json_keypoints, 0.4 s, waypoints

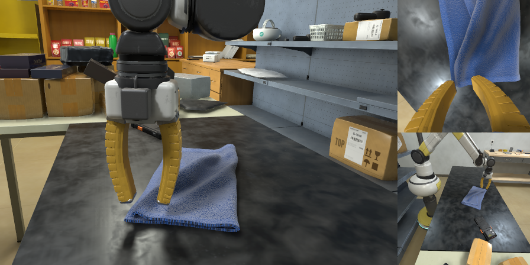R 657 -73 35, 0 1 -100, -94 34 0, 34. Camera 702 319 248, -28 -92 -28, -96 29 2
{"arm": {"points": [657.1, -74.0, 155.1, 682.3, -82.4, 35.0, 631.4, -63.8, 35.2]}}

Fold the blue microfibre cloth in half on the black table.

{"arm": {"points": [635.1, -125.1, 187.1, 660.3, -133.5, 67.1, 609.8, -115.0, 67.2]}}
